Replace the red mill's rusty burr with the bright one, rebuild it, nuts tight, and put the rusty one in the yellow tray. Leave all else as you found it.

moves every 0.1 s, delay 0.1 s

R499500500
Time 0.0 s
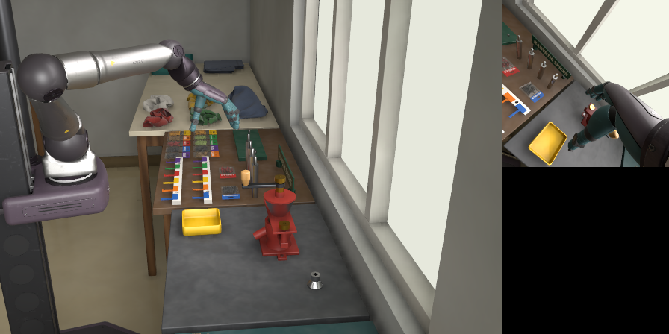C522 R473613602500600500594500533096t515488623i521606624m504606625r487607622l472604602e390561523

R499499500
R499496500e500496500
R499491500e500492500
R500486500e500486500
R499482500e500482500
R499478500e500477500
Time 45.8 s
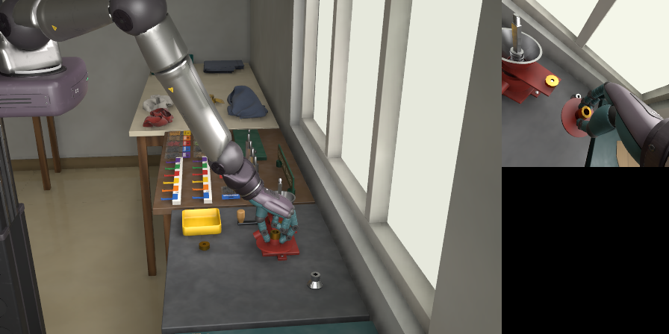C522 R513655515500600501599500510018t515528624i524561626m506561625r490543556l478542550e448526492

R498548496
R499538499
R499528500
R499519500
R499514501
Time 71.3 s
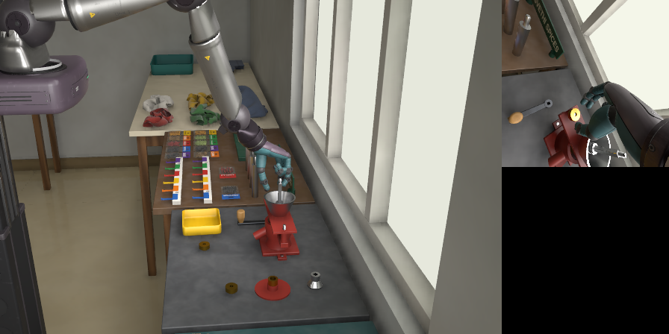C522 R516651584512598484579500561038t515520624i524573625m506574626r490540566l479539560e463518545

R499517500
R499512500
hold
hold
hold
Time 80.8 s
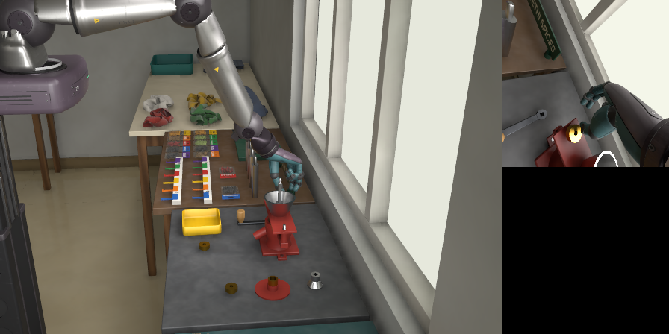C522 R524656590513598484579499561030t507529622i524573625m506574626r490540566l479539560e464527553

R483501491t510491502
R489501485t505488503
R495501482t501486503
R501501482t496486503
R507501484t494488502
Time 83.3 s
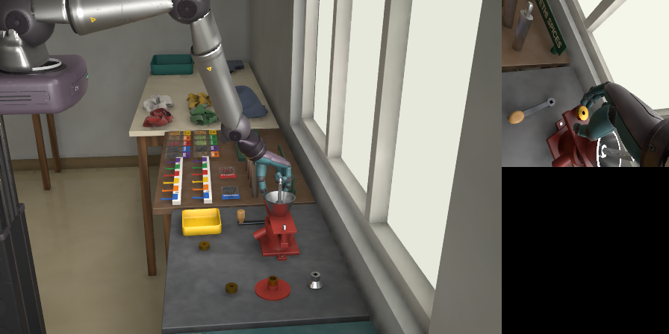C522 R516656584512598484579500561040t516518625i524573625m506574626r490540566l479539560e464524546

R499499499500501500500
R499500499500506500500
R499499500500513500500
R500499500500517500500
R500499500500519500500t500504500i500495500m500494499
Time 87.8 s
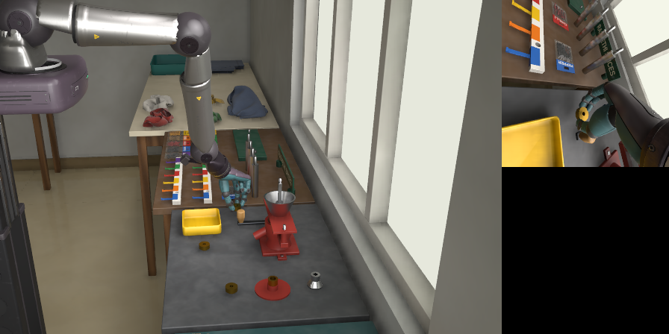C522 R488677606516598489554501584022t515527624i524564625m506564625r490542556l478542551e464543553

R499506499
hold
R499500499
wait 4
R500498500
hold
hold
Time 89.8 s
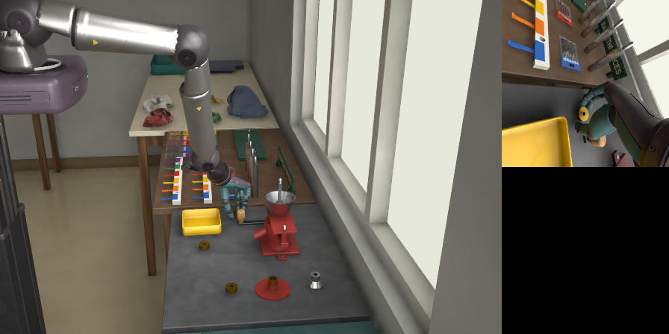C522 R488683606515598490553500585037t515520625i524572626m506572625r490541558l478541552e463550552

Rl500499503
R499494499t500490500i500511500m500510500l500500503
R499485499t500478500i500522500m500522500r500500502l500500502
R501471497501502500500t500471499i500529499m500529500
R504456492502506501500r500500501e505459492
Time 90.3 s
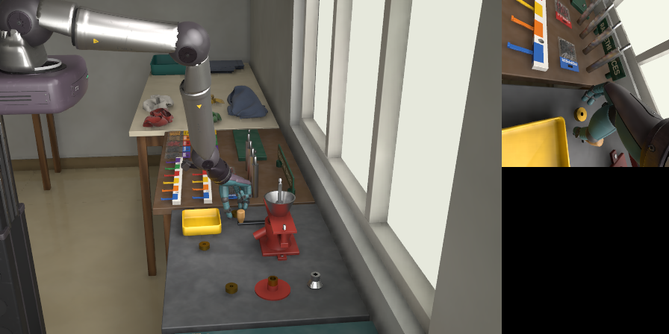C522 R488680606515598490553500585067t515506625i524589626m506588626r490540565l478540558e463548552

R509446485502512501500l500500501
R513443479503517502500
R516447474504520502500
R518453471504522503500l501499501e497455483
R518458470504522503500e496462483
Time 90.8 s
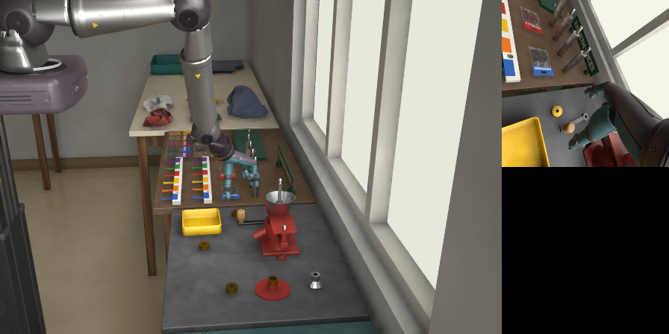C522 R493659600512599492569498572096t515490623i524604625m506604626r490540566l478540559e464529548

R519462469504523503500
R520465468504523502500
R521469467504523502500
R523471465504522502500
R524473462504522503500
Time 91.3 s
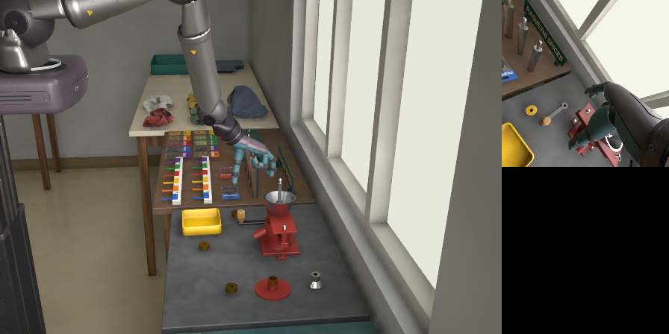C522 R501644587506600495589497546096t515490623i524604625m506604626r490540566l479539560e462514542

R527475457504522503500
R530479453504522502500
R531488452503520502500
R529500456503516501500
R522513466502510501500
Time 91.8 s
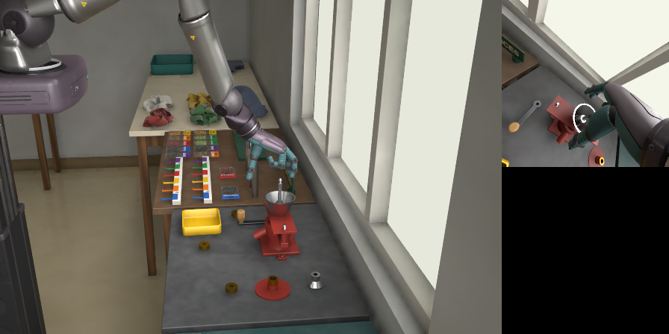C522 R513636569501600499599499517096t515490623i524604625m506604626r490540566l479539560e460505537

R513525478e507528487
R505530490e508532491
R501527497e507529495
R499521500t500508501i500493501m500496500e505522497
R498515500e503516498
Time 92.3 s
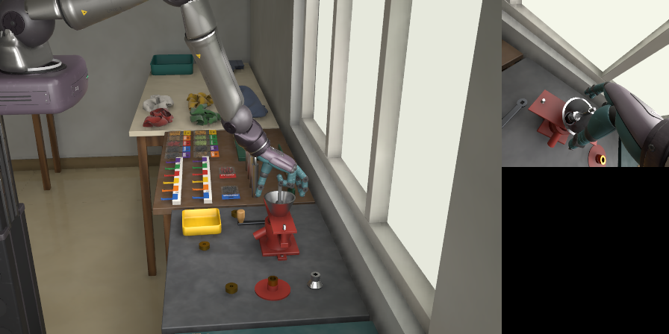C522 R518646562500600501599500511096t515490624i524604625m506604626r490540566l479539560e462514532

R499510499i500494501m500496500e502511499
Rt500504500i500496500m500495500e501506500
Rt500504500i500496500
Rt500504500m500495500
Rt500499500i500497500m500495500
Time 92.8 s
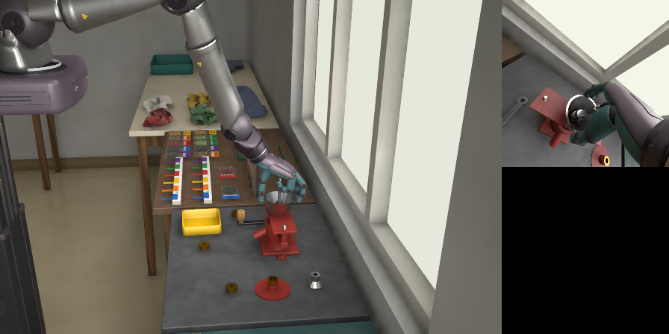C522 R518650562500600501599500511081t515499624i524594626m506597625r490540566l479539560e463518532

Ri500497500m500495500
Ri500501500m500495500
Rm500495500
R499498500m500495500
R499490500t500504501i499499500m500499500
R499480500t501513501i499494500m500496499r500500498l500501498
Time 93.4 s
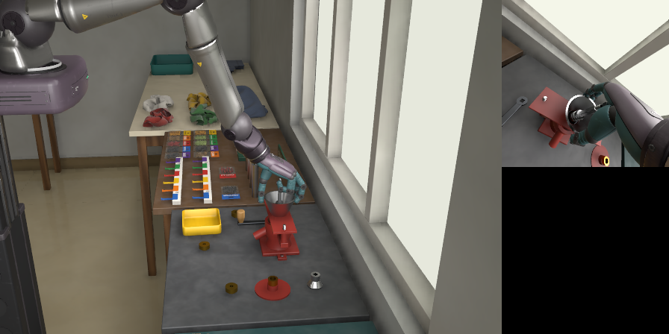C522 R518650562500600501599500511080t515497624i524594626m506590626r490540566l479539560e463518532

R499467499t501521501i499490501m500492499r500500497l500500497
R498458499t501521501m500489499
R499452499i499491501m500488499r500500497l501500497
R499450499t501520500r500500497e485456509
R499450500l501501498e483456511
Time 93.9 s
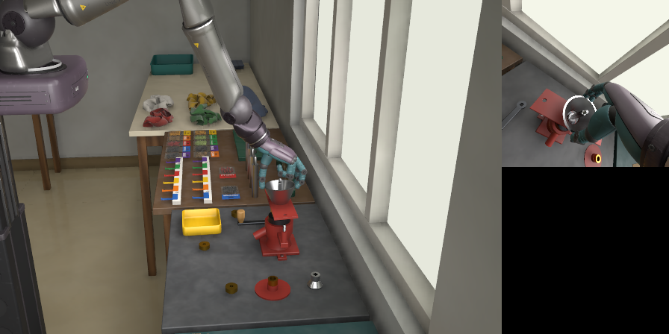C522 R518637562500600501599500511076t515500625i524592626m506590625r490540563l479539557e460506533

R498452499m500489499r500500497l500500498e482460511
R494462497t500514497i500490498m500491498l500500498e484467507
R489472494t500513497i500488498m500490499r500501497l500500498e486475500
R477488487t499501500i501499499m500497501r500500507l500499506e490486484
R465503481t499499501i501496500m500498502e493497468
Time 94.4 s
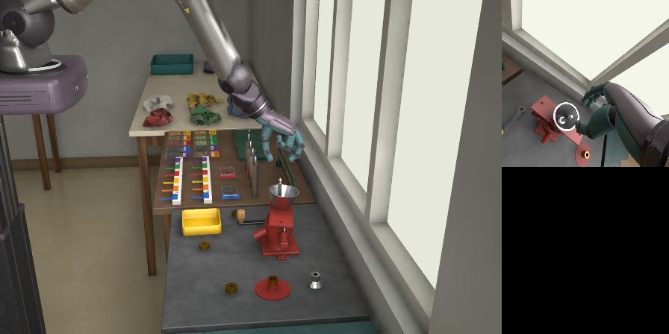C522 R517620562500600501599499511034t516526623i523576625m506574623r491540559l479540553e453490536

R456519476t499498501i501496500m500498501e497511455
R452531474t500502500i500495500m500496500e501523450
R453540475t500503500i500495500m500495500e504535451
R456546478t500503500i500496500m500496500e506543454
R461552481t500503500i500496500m500496500
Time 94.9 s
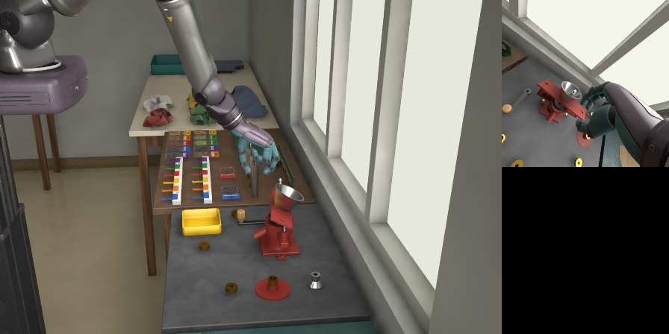C522 R501627552500600500599500511029t515526624i524571625m506569625r491540566l479539560e452494519

R467557484t500503500i500496500m500496500
R474562487t500503500i500496500m500496500
R481564491t500503500i500496500m500496500
R488561495t500498500i500495500m500496500e505565487
R494555498i500496500m500496500e503556492
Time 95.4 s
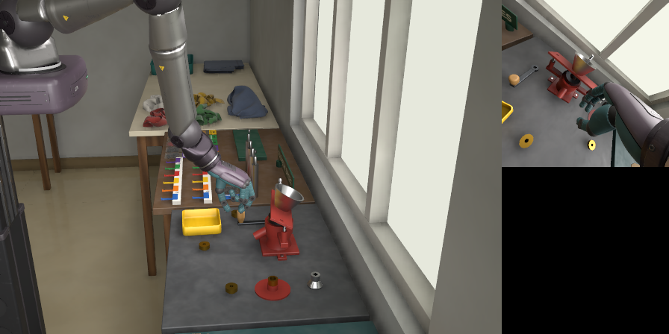C522 R488651546500600501599500511018t515531624i524565625m506563625r491540566l479539560e455518506

R497542499i500495500m500496500e502544497
R498530500i500495500m500496500
R499519500i500495500m500496500
R499513500i500495500m500495500
R499508500i500495500m500495500
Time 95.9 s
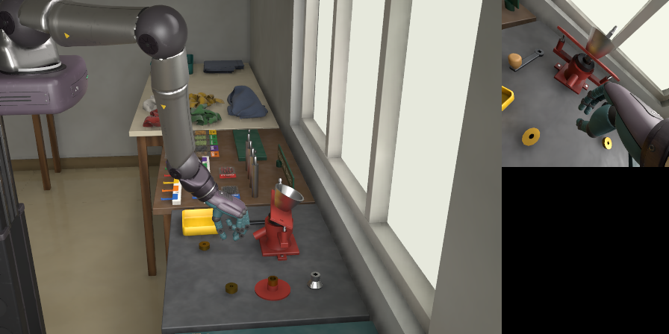C522 R487668545500600501599500511014t515528624i524558625m506557625r491540566l479539560e456536505

Ri500495500m500495500
Rt500505499i499498499m500499499
Rt501513498i499495498m500496498r500500498l500501498
Rt500505500i500498500m500499500r499500500l500501500
Rt500503501
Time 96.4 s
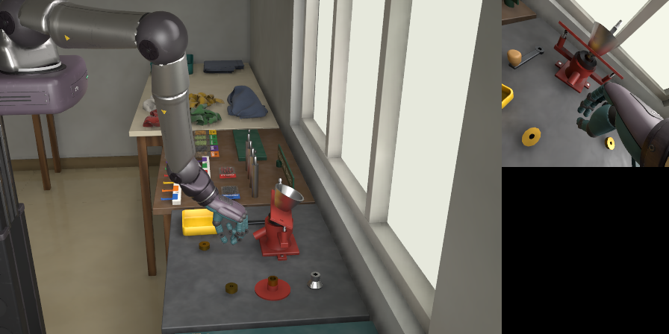C522 R487671545500600501599500511004t515532623i523551625m506551624r491540566l479539559e456538505

Rt499501501r500500501l500500501
Rt500503501
Rt500505500
R499499501t500505500
Rt500505500
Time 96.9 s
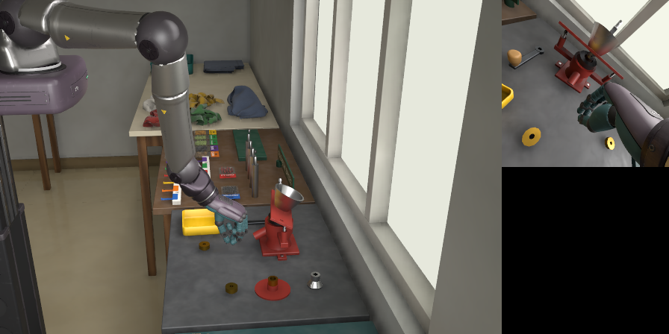C522 R487671545500600501599500511000t515538625i524550625m506551625r490540566l478539560e456538505

Rt501507498i499496499m500497499r500500499l501500499
Rt501515494i498493497m500493496r500500497l501500497
Rt501515494i498492497
Rt500505498i499497499m500497499r500500497l501500497
R499495500500501500500t500499500i500502500m500503501l500500499
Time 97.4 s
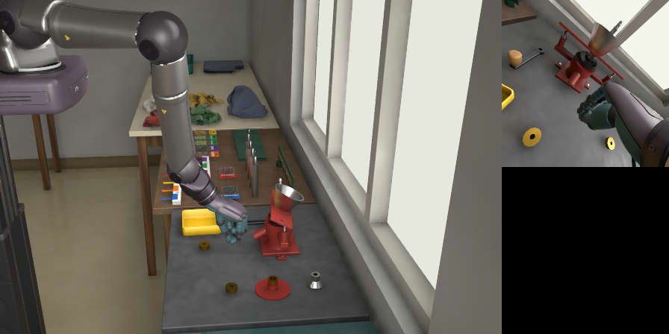C522 R487671545500600501599500511000t515543624i524549625m507549624r490540564l479539557e456538505

R499486500500503501500t499478504i503522504m502524505r500500501l500500501
R499473501499507503500t500456502i503540503m501545503
R499459501497510504500t500451499i501544500m499544501r500500502l500500502
R498451502496513505500i499534496m498530497r500500502l500500502
R498446502496514506500i497518496m498516497e503438532
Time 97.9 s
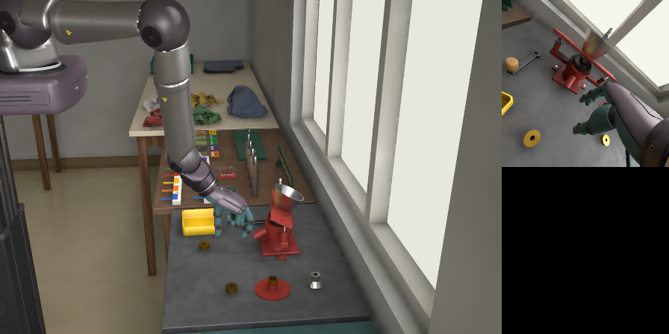C522 R487663546498600500600502504067t515505627i527586629m508588629r490540564l479539558e458530508

R500448503496515506500m499508498e500439536
R504451504496515507500l500500501e497442539
R509457505496514507500m500501499e495448545
R514462506496514506500e494455549
R518468508496514506500e494463551
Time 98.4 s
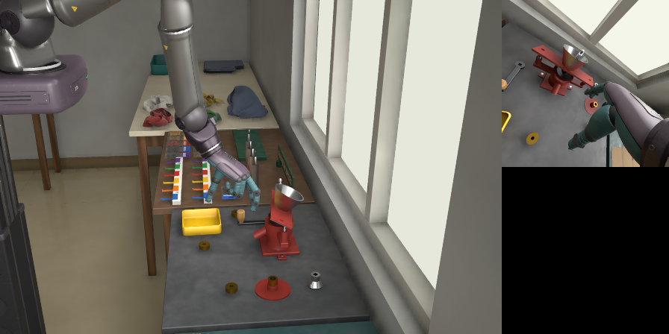C522 R487643546489599495598510483096t515490623i524604625m506604626r490540566l479539560e457505522

R522472509496515506500e494472550
R527477511496515506500e496483542
R531482513496515506500e499494530
R533487514496515506500e504506516
R535491513496515506500
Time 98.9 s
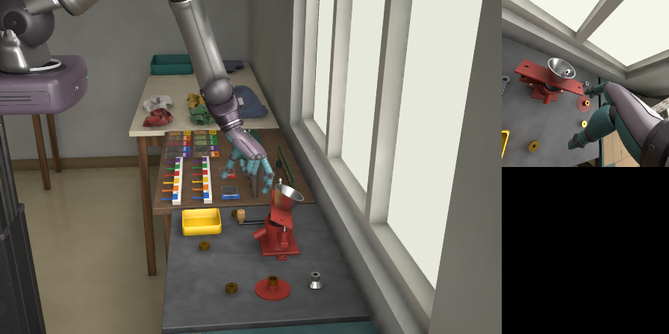C522 R497632550479598493591517463096t515489623i524604625m506604625r490540566l479539560e455495540

R535495513497514506500
R535498513497513506500
R536499513497513505500
R536499513497513505500
R536499513497513505500
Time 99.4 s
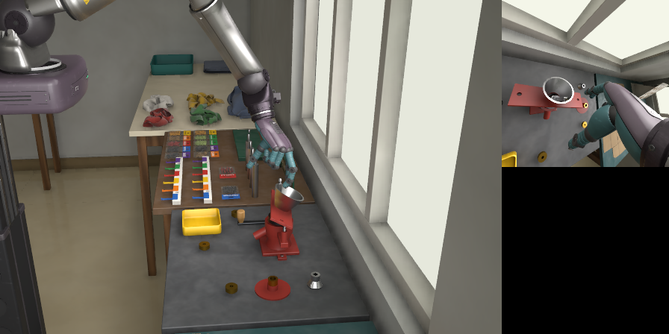C522 R512629556470595493580521444096t515489623i524604625m506604625r490540566l479539560e459503542

R536500513497513505500
R533504513497513505500
R529510511497513505500
R520517509497511505500
R509523505497509503500
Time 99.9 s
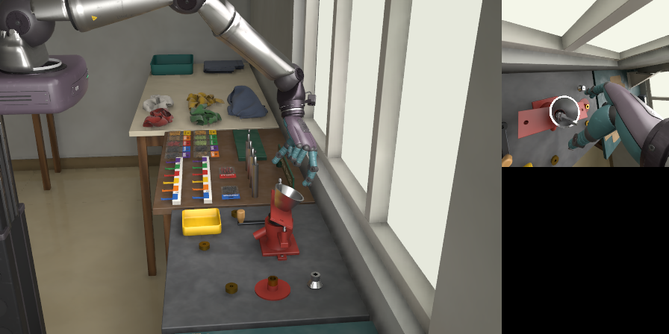C522 R526631562461592495567524429096t515489623i524604625m506604625r490540566l479539560e464521549

R500524502498506502500
R494522500
R494516499500502500500
R495509499500501500500
hold
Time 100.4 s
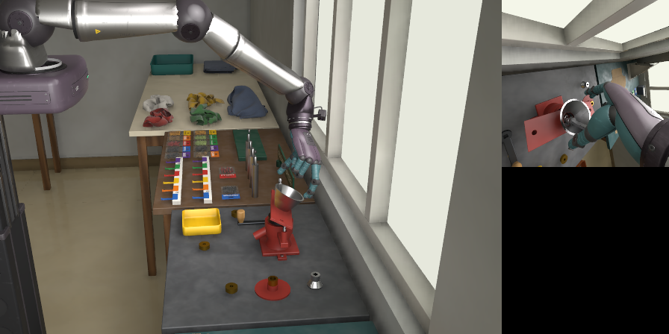C522 R528640564458590496559524423096t515489623i524604625m506604625r490540566l479539560e464536554

hold
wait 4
R499499498
hold
hold
R496505498
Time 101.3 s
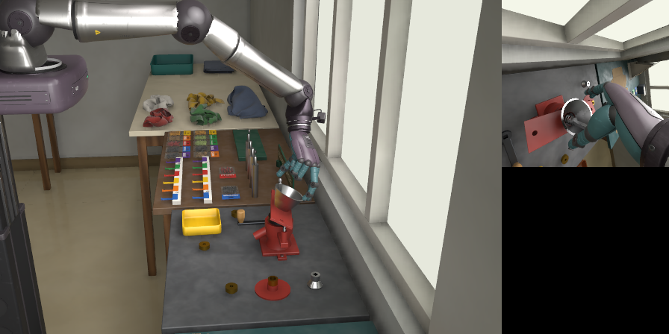C522 R527641564457590496559524423096t515489623i524604625m506604625r490540566l479539560e464537554

R493511498t500508501i500496500m500495500
R491515498
R492515499i500496500m500495500
R494510499t500505500i500495500m500495500
Rt500504500i500495500m500495500
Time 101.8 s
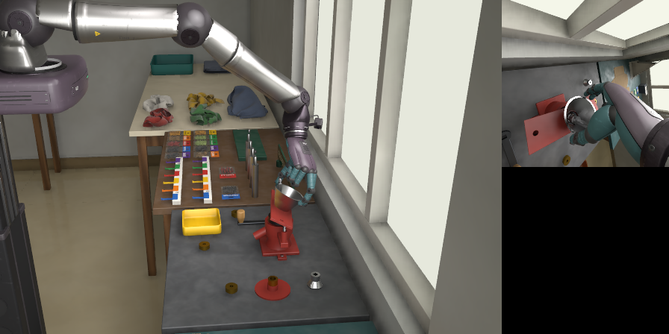C522 R525646563457590496559524423087t515497624i524599625m506599625r490540566l479539560e464538553

Rt500499500i500495500m500495500
Rt500499500i500495500m500495500
Ri500495500m500495500
Ri500495500m500495500
Ri500495500m500495500
Ri500501500m500495500
